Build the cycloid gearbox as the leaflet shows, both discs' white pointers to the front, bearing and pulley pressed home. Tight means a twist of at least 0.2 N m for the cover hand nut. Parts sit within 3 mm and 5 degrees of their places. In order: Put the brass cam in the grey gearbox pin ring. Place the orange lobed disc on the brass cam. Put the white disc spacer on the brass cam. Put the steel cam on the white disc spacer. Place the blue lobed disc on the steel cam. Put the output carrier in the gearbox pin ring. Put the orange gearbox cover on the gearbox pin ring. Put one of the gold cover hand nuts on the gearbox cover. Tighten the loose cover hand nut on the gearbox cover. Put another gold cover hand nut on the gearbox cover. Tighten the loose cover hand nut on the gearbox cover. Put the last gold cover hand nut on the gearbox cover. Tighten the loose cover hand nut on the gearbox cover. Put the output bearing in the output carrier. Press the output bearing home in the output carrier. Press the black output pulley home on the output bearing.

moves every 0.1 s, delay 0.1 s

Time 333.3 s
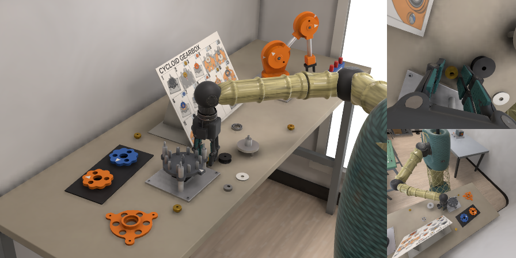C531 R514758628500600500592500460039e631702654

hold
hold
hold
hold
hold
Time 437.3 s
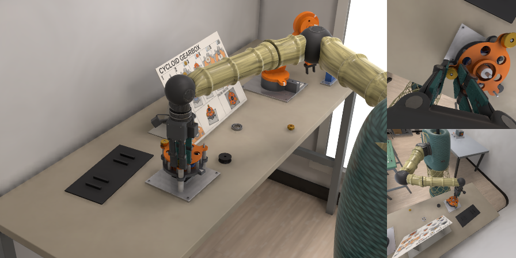C531 R494733585501600500543500590022e596665646

hold
hold
R500499499500502500514
hold
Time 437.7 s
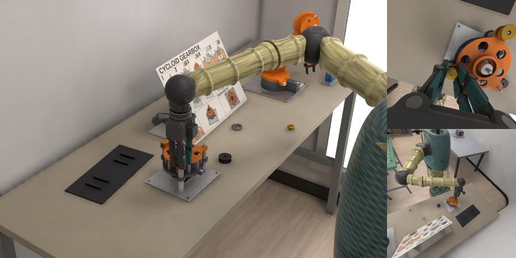C531 R494733585501600500550500586022e596665646

hold
hold
hold
R500494500
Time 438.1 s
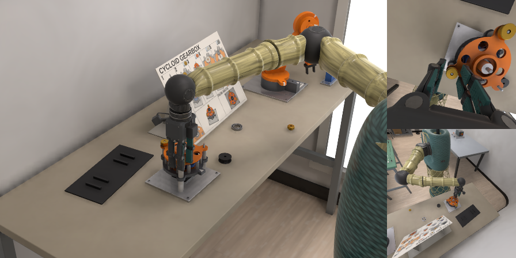C531 R494732585501600500551500586036e596665646

R502486502501501501503
R508477507504503502500
R515471513507505502503e516483505
R524469523509508503500e526482508
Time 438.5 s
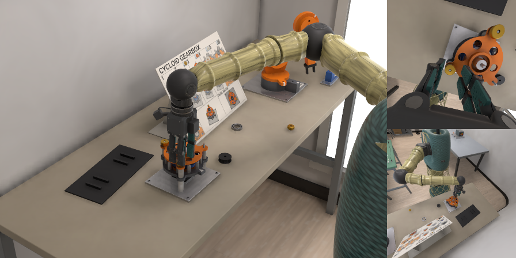C531 R495727586500600503553498585039e598661647

R532473532511510505500
R539481539512510506500
R545491543512510505500e553492513
R546499545511509505500e558501513
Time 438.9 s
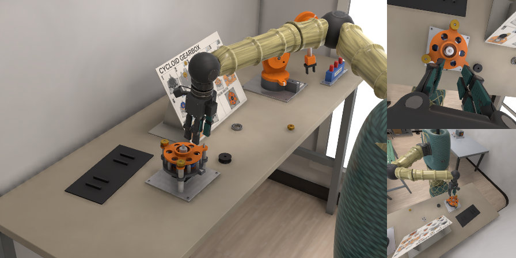C531 R509716599493598519565490576040e614653652

R546505546510508505503e560505511
R547508545510507505500e560509508
R547511545509507505504e562512505
R546514544509507505500e562513502
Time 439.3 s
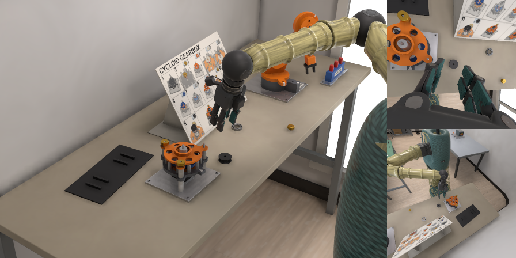C531 R529717620488593535575485565043e641655657

R546515544509507506500e564517499
R545516544508506506500
R545518544508506506500
R545520543508506506500
